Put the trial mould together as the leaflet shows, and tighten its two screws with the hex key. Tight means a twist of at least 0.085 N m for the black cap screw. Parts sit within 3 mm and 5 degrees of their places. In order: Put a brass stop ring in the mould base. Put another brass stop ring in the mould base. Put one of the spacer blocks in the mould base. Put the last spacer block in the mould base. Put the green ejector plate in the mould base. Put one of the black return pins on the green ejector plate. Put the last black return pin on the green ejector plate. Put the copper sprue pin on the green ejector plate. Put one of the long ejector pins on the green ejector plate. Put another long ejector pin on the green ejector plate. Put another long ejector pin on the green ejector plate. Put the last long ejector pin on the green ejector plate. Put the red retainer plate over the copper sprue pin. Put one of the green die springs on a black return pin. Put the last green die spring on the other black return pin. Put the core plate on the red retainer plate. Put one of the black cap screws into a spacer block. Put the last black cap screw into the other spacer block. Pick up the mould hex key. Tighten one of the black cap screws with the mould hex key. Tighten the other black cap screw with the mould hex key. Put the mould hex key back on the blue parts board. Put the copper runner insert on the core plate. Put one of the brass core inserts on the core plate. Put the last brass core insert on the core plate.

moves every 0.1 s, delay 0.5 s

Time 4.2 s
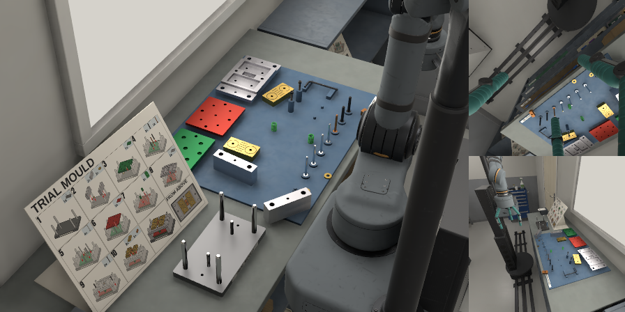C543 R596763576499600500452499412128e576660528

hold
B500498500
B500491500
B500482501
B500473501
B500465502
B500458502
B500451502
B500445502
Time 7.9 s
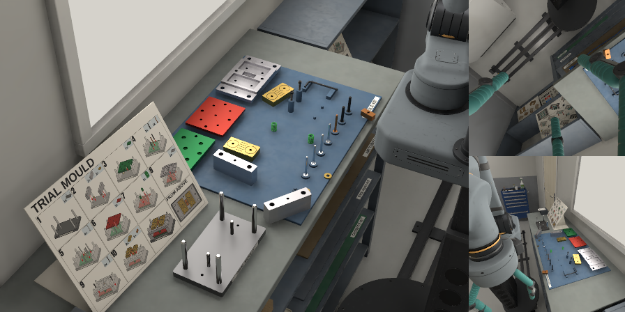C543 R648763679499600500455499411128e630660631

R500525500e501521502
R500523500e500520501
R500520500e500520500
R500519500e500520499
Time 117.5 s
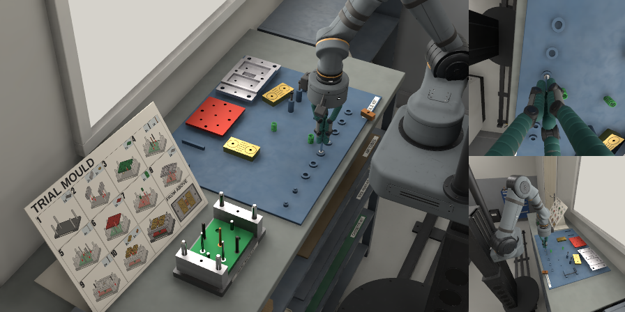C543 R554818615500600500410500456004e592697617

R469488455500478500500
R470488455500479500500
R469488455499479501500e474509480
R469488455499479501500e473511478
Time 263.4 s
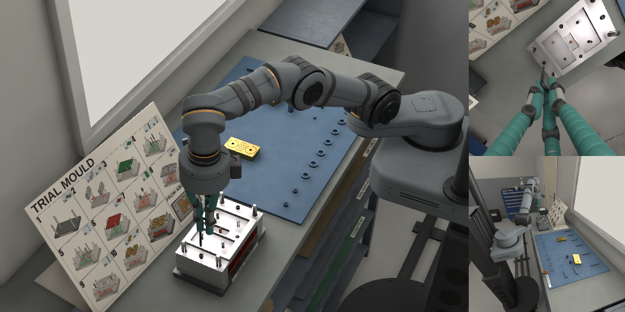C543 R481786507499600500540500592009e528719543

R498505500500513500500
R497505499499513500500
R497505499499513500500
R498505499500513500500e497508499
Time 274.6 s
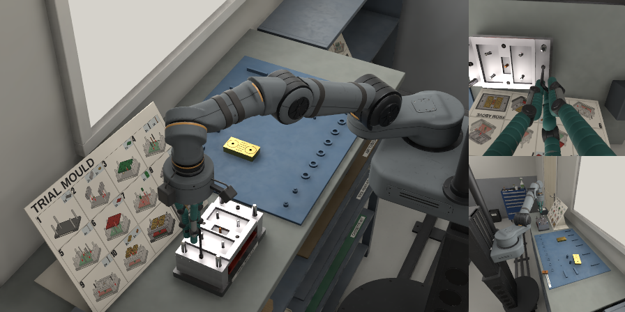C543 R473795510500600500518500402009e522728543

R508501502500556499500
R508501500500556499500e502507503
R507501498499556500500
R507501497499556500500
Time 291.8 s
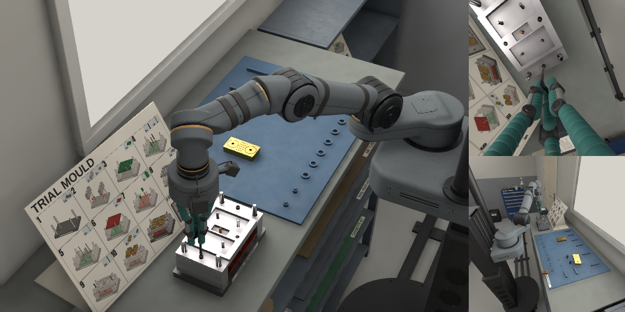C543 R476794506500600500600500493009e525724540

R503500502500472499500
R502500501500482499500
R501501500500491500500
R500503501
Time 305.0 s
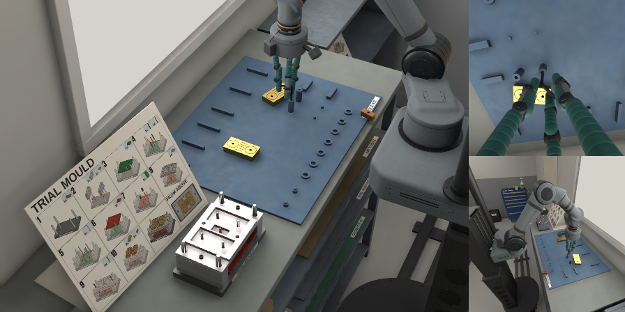C543 R533813662501600500505500400028e575703642

R496501480527514494500
R496502482527514495494
R497509488527513495500
R498517493527513495500
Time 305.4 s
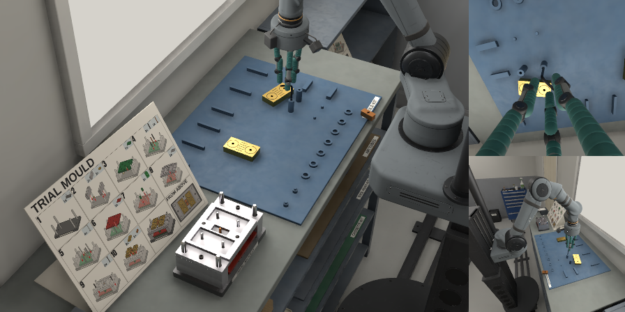C543 R533804660501600506502506400028e579699637

R498524497527513495500
R499526499525512495500
R500521500519509497500
R500514500513505498500
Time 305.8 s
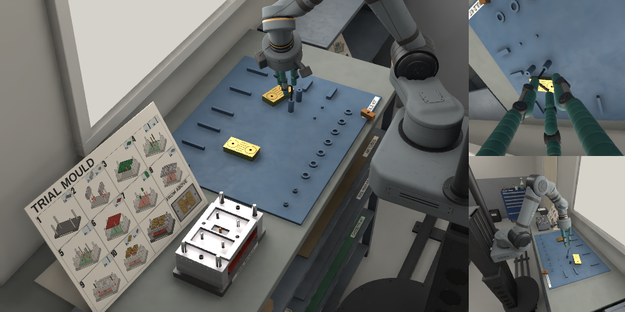C543 R532804652517588544484546413025e562702619

R501507501507502499500
hold
hold
hold
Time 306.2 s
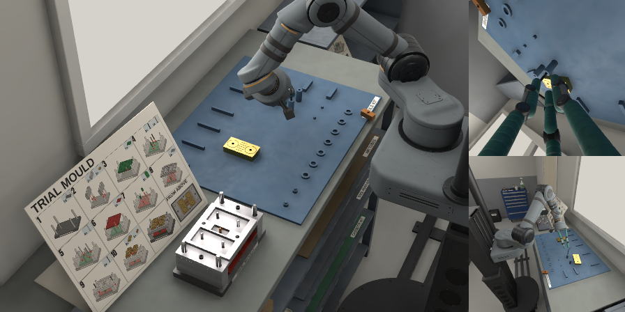C543 R532812651532567567475574438022e543716608

R503501505499500499493
R506503511499500498500
R507503514500500498500
R507502513500500498500
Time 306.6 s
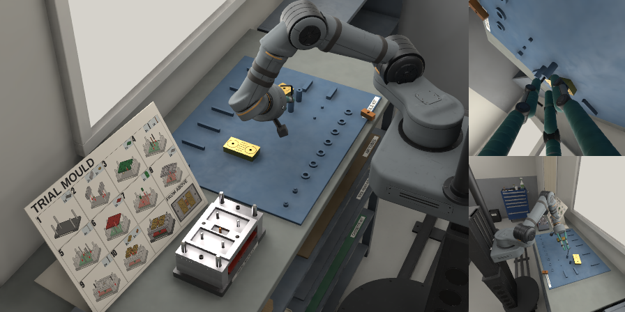C543 R532816651537557573474582450022e536724604

R506501511
R504501509
R502501505
R501500501
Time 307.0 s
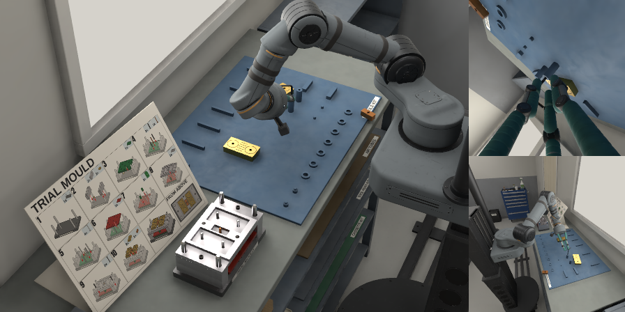C543 R533817653538557573475582449017e536724606

hold
R500500500500499500485
hold
hold
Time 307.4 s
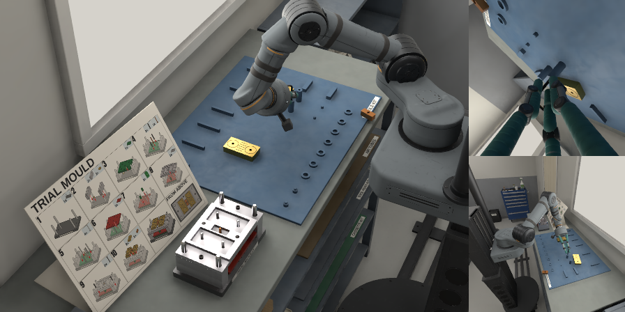C543 R536817659539556573476582449015e537725610

hold
hold
hold
hold
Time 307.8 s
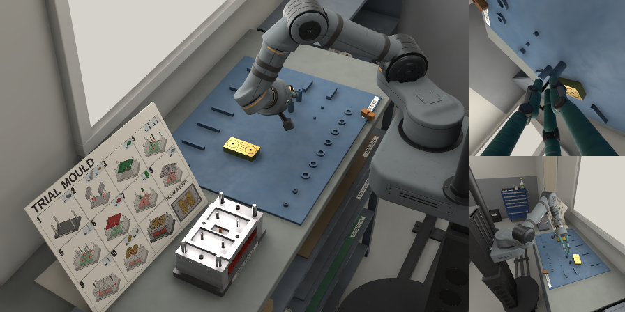C543 R536817659538556573477582449014e537724609

hold
R500492500e505496501
R500483500e510489502
R501478500
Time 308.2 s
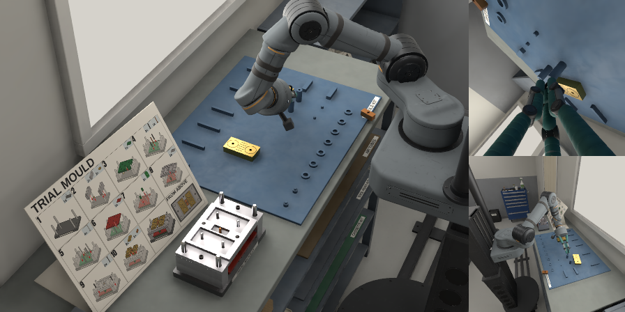C543 R536817659538556573477582448007e537724609

R501476500
R502477502497499497500
R504480506493497494500
R508489510487494491500
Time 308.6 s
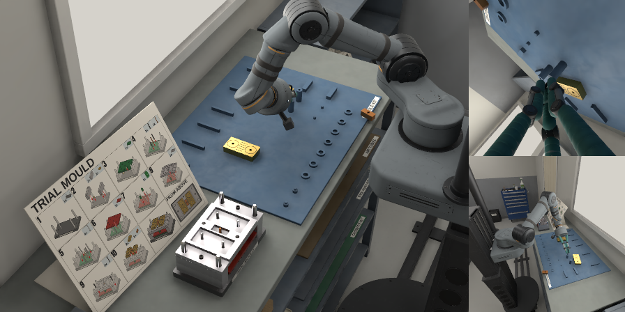C543 R536816659538556573477583448007e538724610

R510498513482491489500
R511503515480489488500
R511504515480489488500
R511504514479489488500
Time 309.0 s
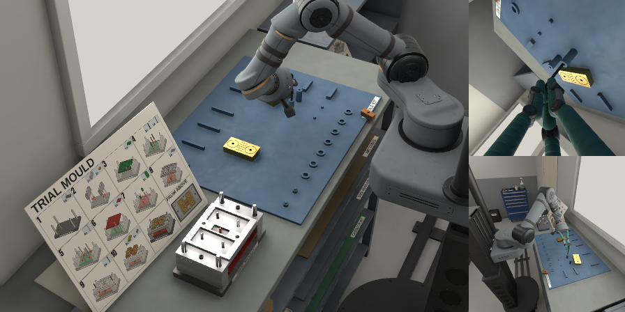C543 R536806659538558572478581446007e543716611

R511504514479488488500
R511505515480488489500
R511506515480487490500
R511507514479487490500
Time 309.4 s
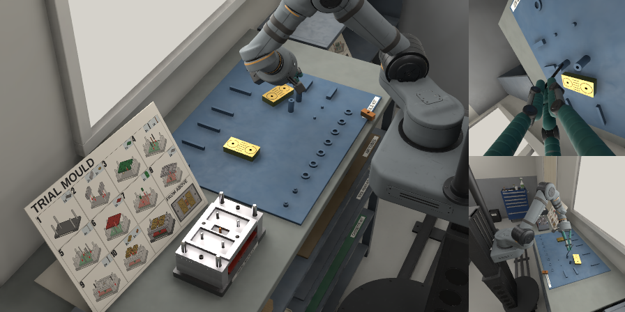C543 R540804664539569561498567425007e551708620

R511507514479487490500
R511508514479487490500
R512509514479486490500
R512509514479487491500
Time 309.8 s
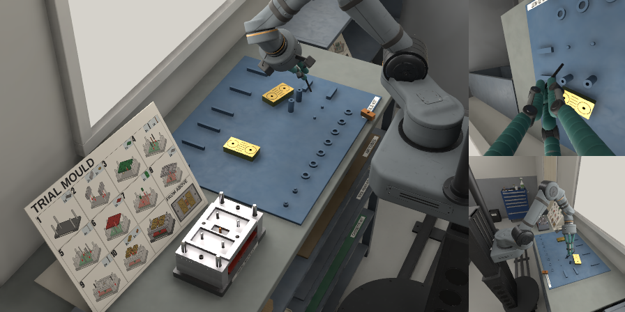C543 R545806670543579544522538410007e555706630

R512510514479487492500
R511511514479487492500
R511512514479487492500
R511516513480488492500
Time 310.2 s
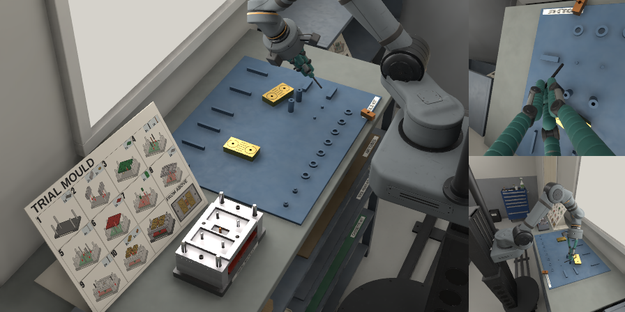C543 R550809677548584525543503410007e556708640

R510519512482489493500
R506520508489493496500
R502518503
R500510500
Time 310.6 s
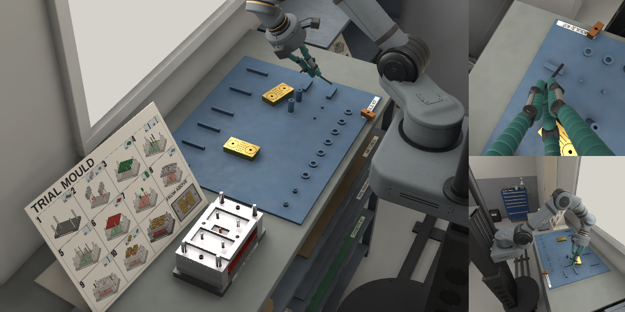C543 R555814683556583507558468425007e553715652

hold
hold
R500500500499500500500
hold
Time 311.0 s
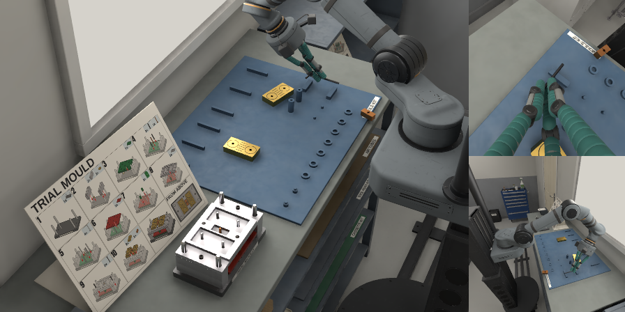C543 R559822687563577494563445445007e549728661

hold
hold
R499502500
R498504500499500499500
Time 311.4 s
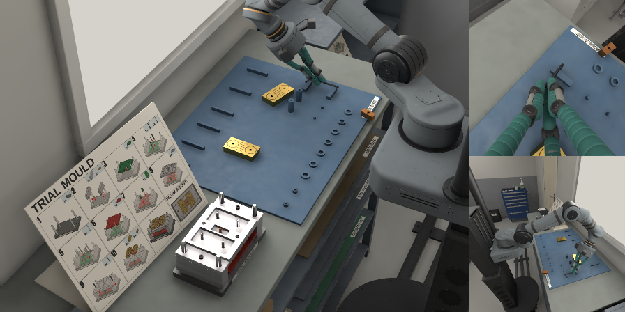C543 R559824687563578495563445445007e548729661

R498505500
R499505500
R500504499
R500503499
R500501500
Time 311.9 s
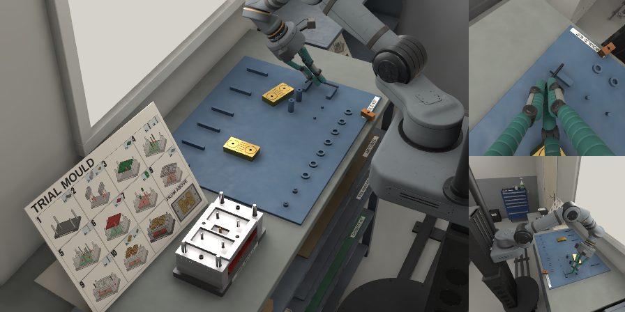C543 R559824687563577495563445446007e548730662

hold
hold
hold
hold
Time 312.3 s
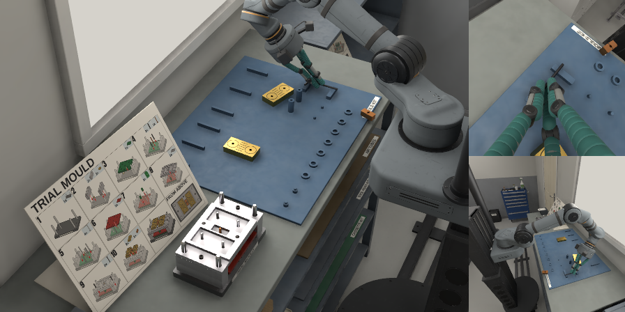C543 R559827687564577494563444446007e547732662

hold
hold
R500500500500500500515
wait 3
R500500500
